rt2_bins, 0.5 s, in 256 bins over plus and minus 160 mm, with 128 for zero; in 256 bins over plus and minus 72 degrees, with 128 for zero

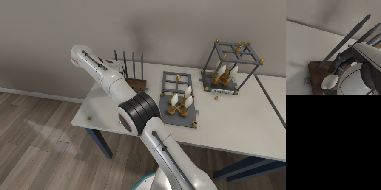R 492 634 906, 5 -2 -100, 92 -39 5, 44, tips 21 34 176, 34 99 178, 9 99 178, -14 57 94, -31 56 85. Base. Head 27 49. Camera 10 194 1487, 58 29 -76, 45 -89 0

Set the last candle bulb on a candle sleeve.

0 128 128 127 128 128 128 191 128 131 128 127 124 128 128 123 128 128 128 128 128 128 128 128 128 128 128 128
